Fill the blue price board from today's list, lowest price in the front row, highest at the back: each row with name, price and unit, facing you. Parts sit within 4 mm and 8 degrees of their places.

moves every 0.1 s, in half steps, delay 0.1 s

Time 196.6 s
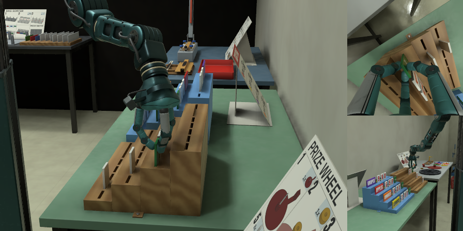C517 R485591483500600500462500592012t500485653i511506650m487508653e438519549

Rt500503498m504498498
Rt500504497m505497497
Rt500505497i493496496m506497497
Rm506496496
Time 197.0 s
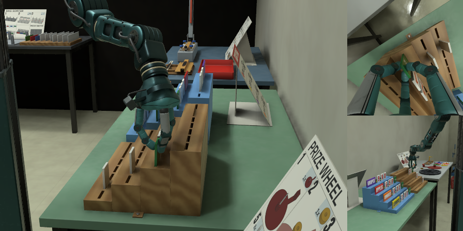C517 R485591483500600500462500592011t500485652i510506651m487507653e438519549

R500496500t500505498m507496496
R500484500
R500468500
R500446500
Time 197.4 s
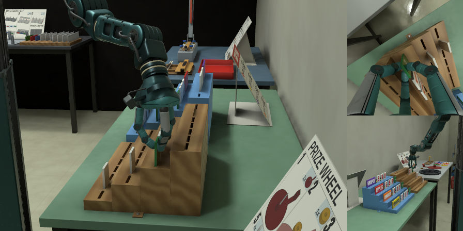C517 R485589483500600500462500592009t500486652i510506651m488507652e438520550

R500426500
R501406503
R504400511
R511418535
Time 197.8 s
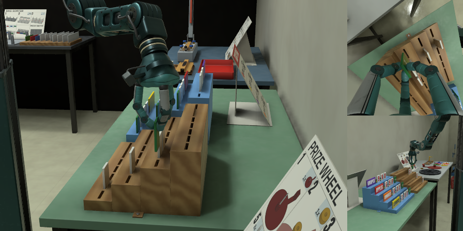C517 R486573483501600499462501592009t500487652i510506651m489507652e437521551

R519446564
R526478590
R531498603
R533508608
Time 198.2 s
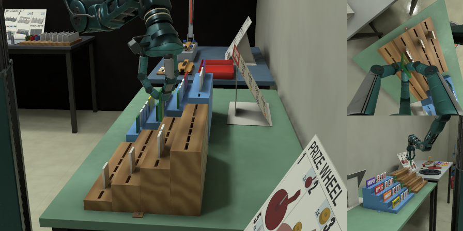C517 R489563494501600499462501592009t500487652i510506651m489507652e438524557

R533508607
R533508607
R532508606
R532508606
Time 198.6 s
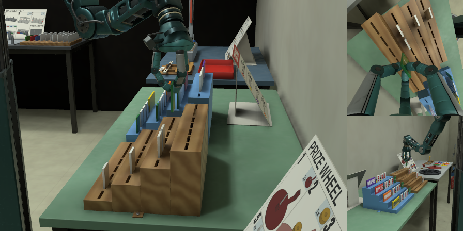C517 R496565516500600499462501592009t500487652i510506651m489507652e438530569

R533508607
R532508606
R532508606
R532508606
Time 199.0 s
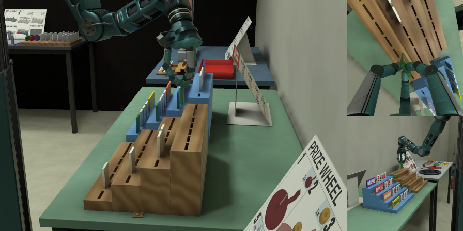C517 R503567541500600499462501592009t500487652i510506651m489507652e439533582

R532510606
R529510607
R527510606
R527510606
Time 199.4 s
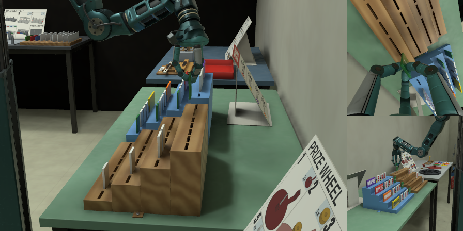C517 R509569563500600499462501592009t500487652i510506651m489507652e441533590

R527512606
R526512599502500501500
R523510592
R518510576
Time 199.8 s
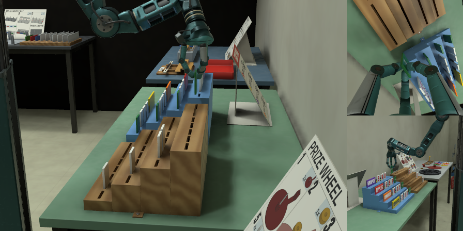C517 R514571582500600500462500592009t500487652i510506651m489507652e444532597

R514512561
R509514536
R504516515
R501514503
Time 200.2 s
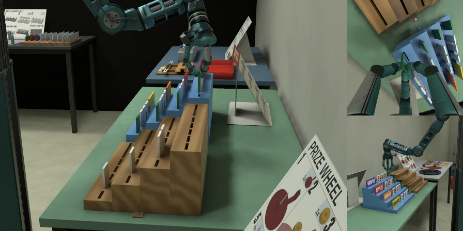C517 R517574595500600500462500592009t500487652i510506651m489507652e447530602

R500506500
hold
R500498500501500498500
hold
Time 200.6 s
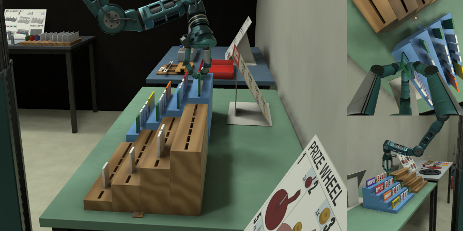C517 R518575595500600500462500592009t500487652i510506651m489507652e447530602

hold
R498502499
R498504499
R498506499
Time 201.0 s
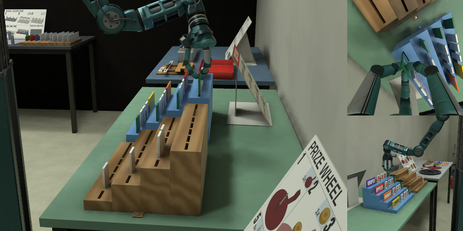C517 R517575595501600500462500592009t500487652i510506651m489507652e446530602

R500508500
R500512500
R500512500
hold
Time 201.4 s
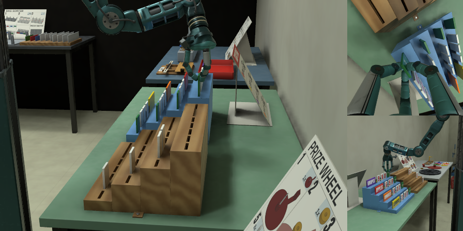C517 R517577595500600500462500592009t500487652i510506651m489507652e446530602

hold
hold
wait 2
R500508500t500500501i496498498m500500501
R500514500t500499500i499500500m501500500
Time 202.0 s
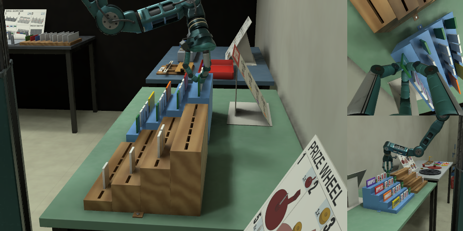C517 R517578595501600500462500592010t500486652i510506651m488507652e446530602

R500514500i501500500m499500500
R500508500t500499499i501501500m499501499
Rt500498499i502501499m498501499
R500498500t500497500i502501500m497502500
